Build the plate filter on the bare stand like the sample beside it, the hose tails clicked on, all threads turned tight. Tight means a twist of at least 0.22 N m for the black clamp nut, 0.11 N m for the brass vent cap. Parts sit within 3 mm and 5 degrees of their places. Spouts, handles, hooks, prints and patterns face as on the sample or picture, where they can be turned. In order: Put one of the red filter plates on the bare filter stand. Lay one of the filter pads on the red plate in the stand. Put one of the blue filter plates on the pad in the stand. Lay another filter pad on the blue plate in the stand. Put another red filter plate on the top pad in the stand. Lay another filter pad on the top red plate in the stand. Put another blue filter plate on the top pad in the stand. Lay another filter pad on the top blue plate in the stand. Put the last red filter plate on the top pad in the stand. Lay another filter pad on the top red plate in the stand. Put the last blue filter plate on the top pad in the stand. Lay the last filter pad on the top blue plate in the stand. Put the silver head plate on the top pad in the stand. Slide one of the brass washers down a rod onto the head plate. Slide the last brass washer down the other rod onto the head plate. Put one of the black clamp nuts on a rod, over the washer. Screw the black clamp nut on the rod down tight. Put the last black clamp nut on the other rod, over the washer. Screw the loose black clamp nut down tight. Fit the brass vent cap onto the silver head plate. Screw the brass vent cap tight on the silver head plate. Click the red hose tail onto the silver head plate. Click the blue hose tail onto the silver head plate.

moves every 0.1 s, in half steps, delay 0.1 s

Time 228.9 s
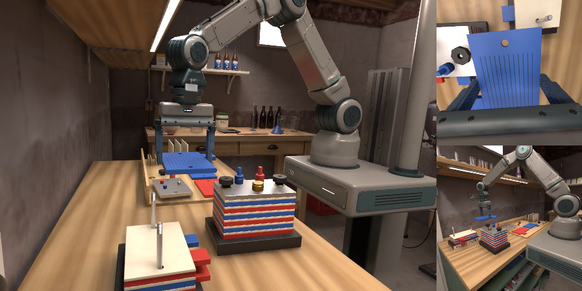C510 R484536395499600501404500471099e542436449

R499506366
R489506371
R474506380
R467508403
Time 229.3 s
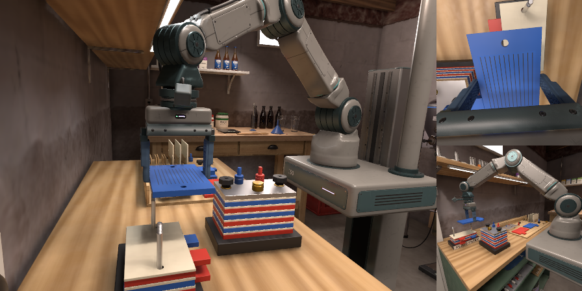C510 R483538368500600501404500471099e537447433

R465512434
R474514465
R487516486
R497514497
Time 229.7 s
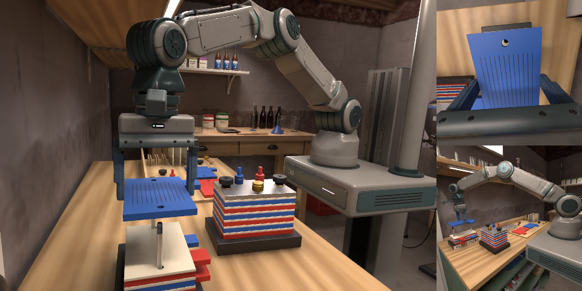C510 R477540356500600501404500471099e533462421

hold
R500502502
hold
hold
